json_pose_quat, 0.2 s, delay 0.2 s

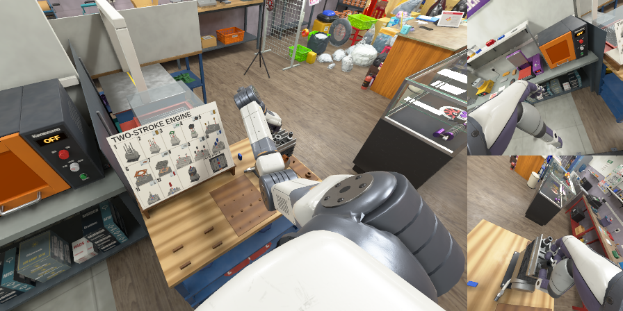R 485 -615 240, -1 0 -100, -41 -91 0, 12, tips 18 28 108, 17 65 108, 7 44 66, -10 40 58, -22 41 52. L 396 466 514, 0 -17 -98, -100 -1 0, 96, tips 15 12 123, 21 -106 124, 4 -106 125, -13 -107 122, -28 -104 102. Base. Head -44 47. Camera 108 -56 816, 49 -48 -73, -70 -72 0
{"right": {"position": [0.485, -0.615, 0.240], "rotation": [0.001, -0.978, 0.209, 0.003], "gripper": 0.012, "thumb": [0.018, 0.028, 0.108], "index": [0.017, 0.065, 0.108], "middle": [0.007, 0.044, 0.066], "ring": [-0.010, 0.040, 0.058], "little": [-0.022, 0.041, 0.052]}, "left": {"position": [0.396, 0.466, 0.514], "rotation": [0.061, 0.706, -0.702, 0.062], "gripper": 0.096, "thumb": [0.015, 0.012, 0.123], "index": [0.021, -0.106, 0.124], "middle": [0.004, -0.106, 0.125], "ring": [-0.013, -0.107, 0.122], "little": [-0.028, -0.104, 0.102]}, "base": [0.000, 0.000, 0.000], "head": [-0.770, 0.819]}

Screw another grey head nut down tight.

{"right": {"position": [0.486, -0.617, 0.241], "rotation": [0.003, -0.969, -0.246, 0.002], "gripper": 0.011, "thumb": [0.018, 0.028, 0.107], "index": [0.017, 0.064, 0.108], "middle": [0.007, 0.044, 0.073], "ring": [-0.010, 0.040, 0.064], "little": [-0.021, 0.040, 0.058]}, "left": {"position": [0.395, 0.466, 0.514]}}
